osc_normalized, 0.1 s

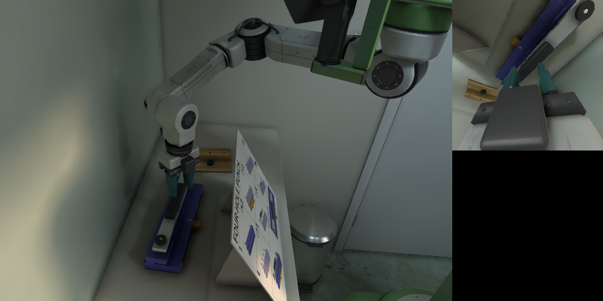R 734 287 159, 0 1 -100, 28 96 1, 42. Base. Camera 303 832 769, 39 -72 -57, -86 -51 5

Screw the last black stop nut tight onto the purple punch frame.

[0.041, -0.134, -0.021, -0.005, 0.002, 0.271, 0.10, 0.000, 0.000, 0.000]
